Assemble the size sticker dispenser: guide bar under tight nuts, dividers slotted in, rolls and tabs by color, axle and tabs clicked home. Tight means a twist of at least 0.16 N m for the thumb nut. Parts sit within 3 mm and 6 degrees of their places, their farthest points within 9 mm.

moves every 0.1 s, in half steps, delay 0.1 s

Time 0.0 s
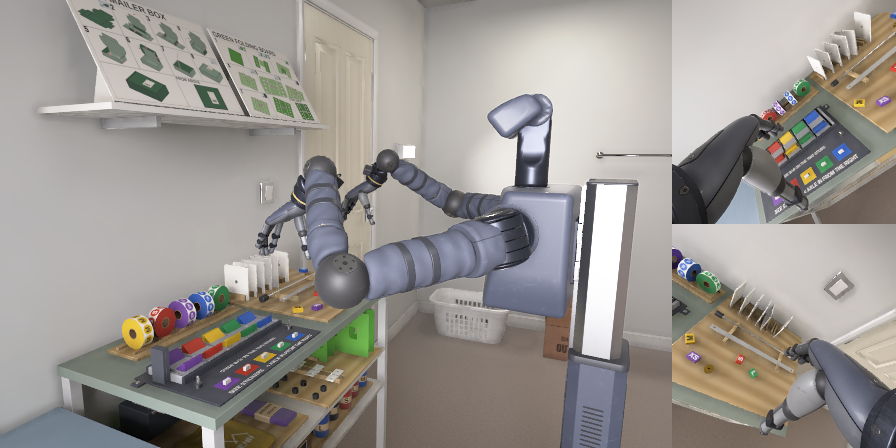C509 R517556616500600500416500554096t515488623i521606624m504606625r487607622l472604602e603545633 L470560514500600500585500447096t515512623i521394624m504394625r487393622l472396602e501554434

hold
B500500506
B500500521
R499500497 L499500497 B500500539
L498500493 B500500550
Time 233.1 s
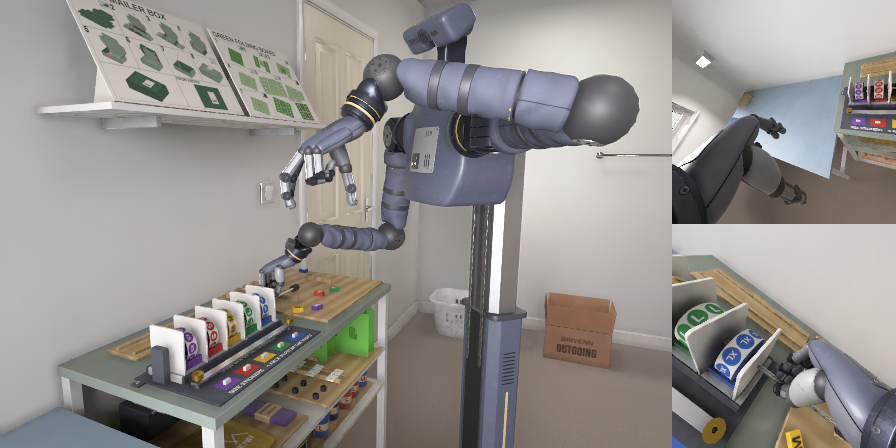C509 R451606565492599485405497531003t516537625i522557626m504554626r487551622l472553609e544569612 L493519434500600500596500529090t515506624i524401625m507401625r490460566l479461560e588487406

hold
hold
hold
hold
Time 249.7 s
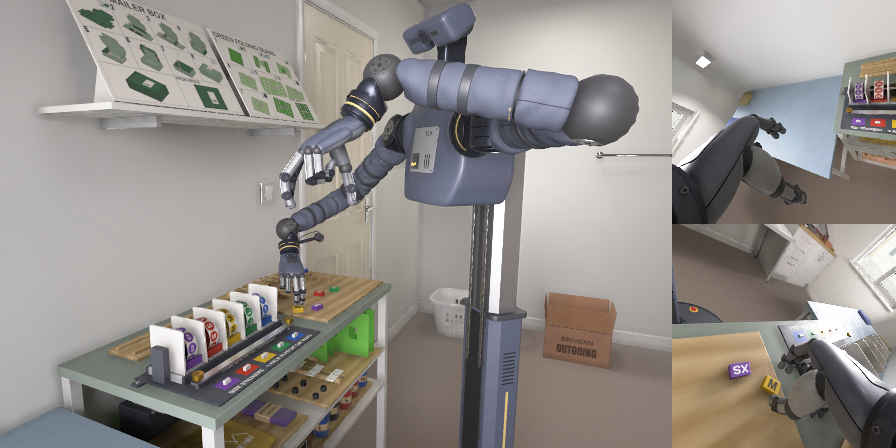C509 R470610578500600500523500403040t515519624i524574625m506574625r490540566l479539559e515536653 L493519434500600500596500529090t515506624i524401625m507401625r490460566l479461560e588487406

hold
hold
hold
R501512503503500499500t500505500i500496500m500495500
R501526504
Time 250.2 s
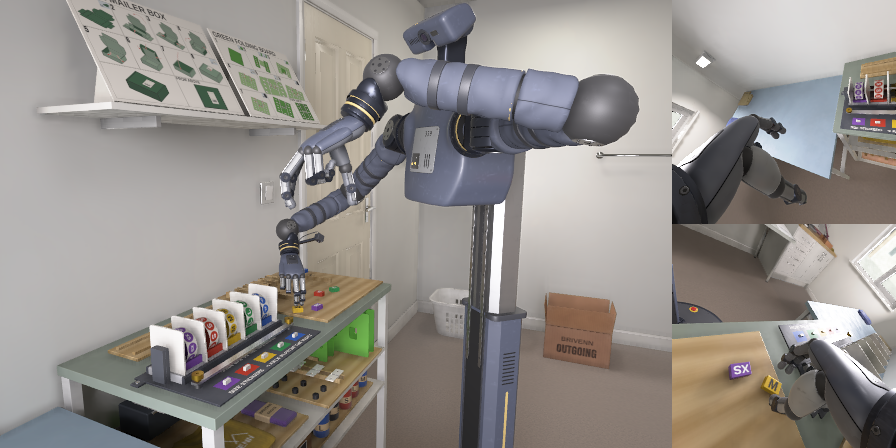C509 R470611578500600500522500403039t515519624i524574625m506574625r490540566l479539559e515536652 L493519434500600500596500529090t515506624i524401625m507401625r490460566l479461560e588487406

R501530503i500496500m500495500
R500526500t500504500i500496500m500495500
R500516500t500504500i500496500m500496500
R500506500t500504500i500496500m500495500
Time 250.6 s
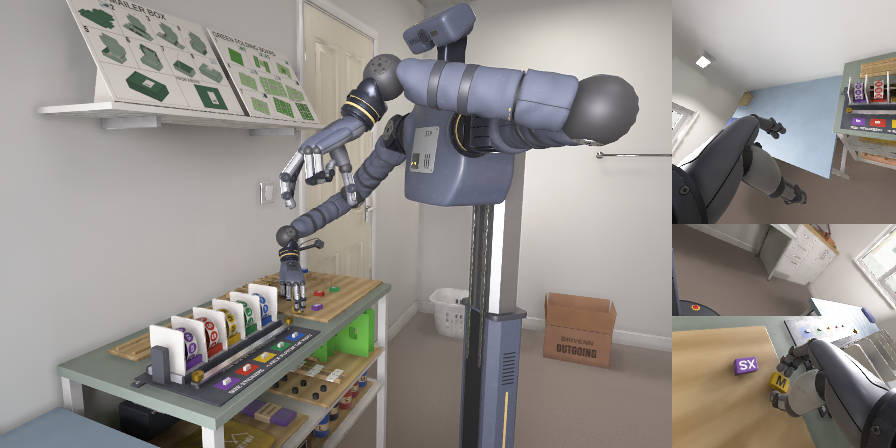C509 R470616579500600501523501403027t515525624i524568625m506567625r490540566l479539559e515539650 L493519434500600500596500529090t515506624i524401625m507401625r490460566l479461560e588487406

R499502502t500504500i500496500m500495500
Rt500504500i500496500m500495500
R500500500t500504500i500496500m500495500
Rt500499500i500496500m500501500
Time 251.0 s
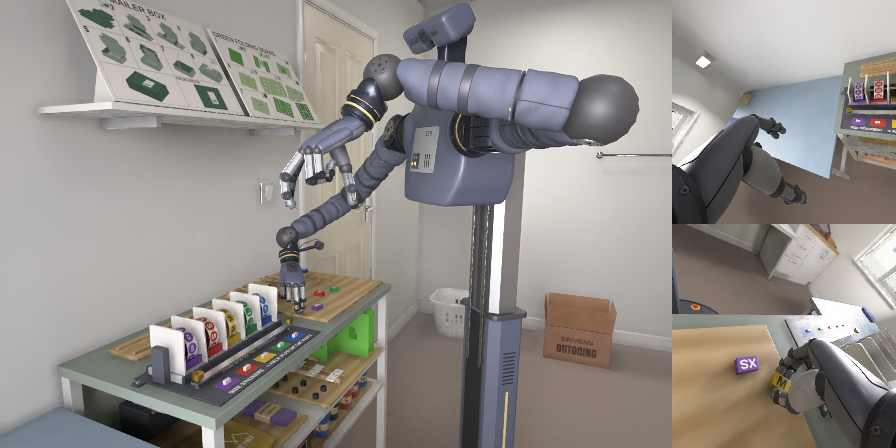C509 R470617579500600501522501403019t515528625i524564625m506562626r490540566l479539559e515539650 L493519434500600500596500529090t515506624i524401625m507401625r490460566l479461560e588487406

R500496500t500505499i500499500m500498499
R500480500t501514496i499496498m500494497r500500498l500500498
R499458497500502500500t502522493i499493497m499490496r500500497
R497428491500508500500t502522493i498490497m499489496r500500497l500500497
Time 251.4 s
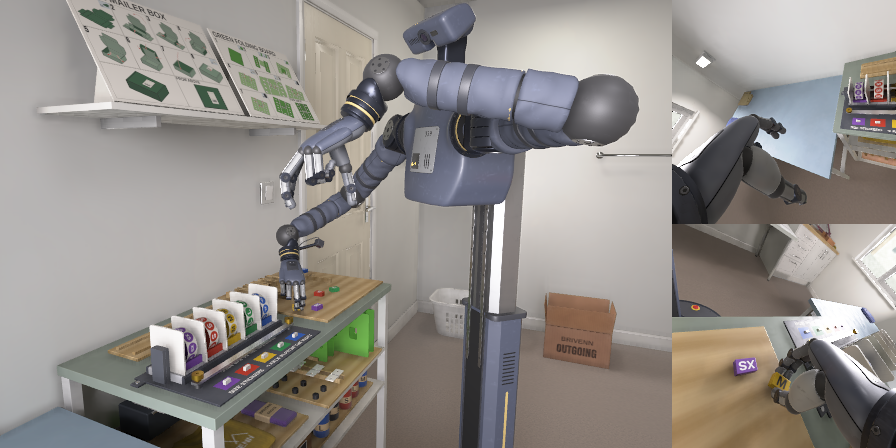C509 R470614579500600501522501403017t515530624i524563625m507562625r490540565l479539558e515538651 L493519434500600500596500529090t515506624i524401625m507401625r490460566l479461560e588487406

R496408480500518500500m499489495r500500497
R495406465500532500500r500500497l501500498
R492416449500542500500r500500497l501501498
R491432440498550499500r500500497l500501498
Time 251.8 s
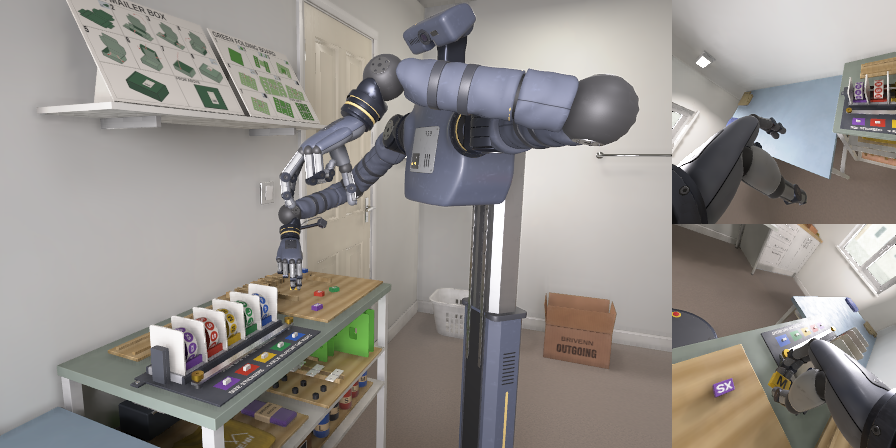C509 R469596573500600501505501400016t516531624i523562625m506561625r490540561l479539555e514532656 L493519434500600500596500529090t515506624i524401625m507401625r490460566l479461560e588487406

R490448435498554499500
R488464435501556498500t501520493r500501497l500500498
R488474435501558498500
R488482435500558500500
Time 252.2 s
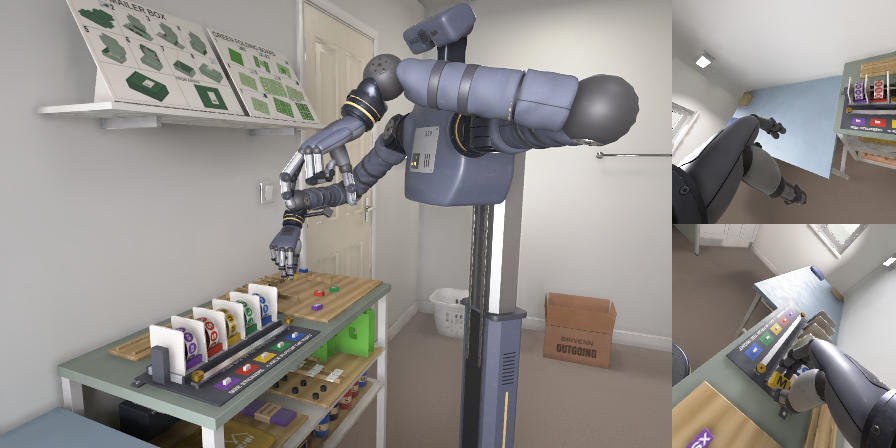C509 R467585560501600501466502406016t516531624i523562625m506561625r491541558l479540553e513535652 L493519434500600500596500529090t515506624i524401625m507401625r490460566l479461560e588487406

R488486435499558502500m500490496r499501499l500501499
R488492435499558502500
R488496435500556500500
R488498435500556500500r500502499l500501499
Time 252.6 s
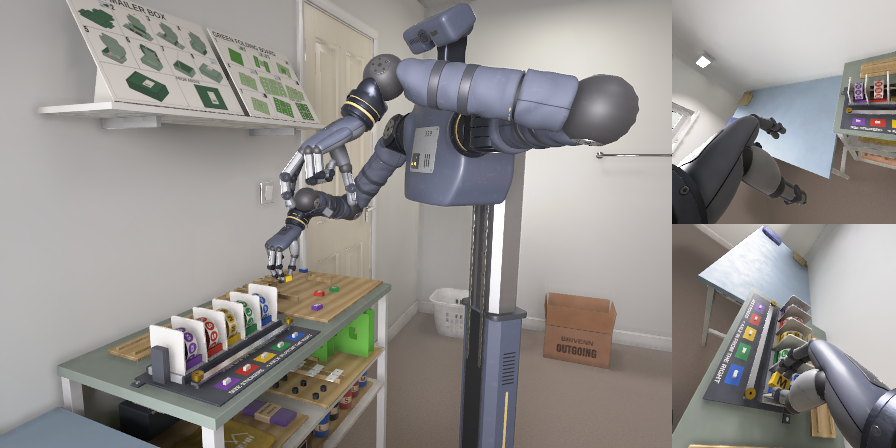C509 R464583545501600500430501428016t515531624i523562625m506561625r490541557l478541552e512547638 L493519434500600500596500529090t515506624i524401625m507401625r490460566l479461560e588487406

R488500435500556500500
R488506435500556500500
R488508435502556501500
R488512435501556503500
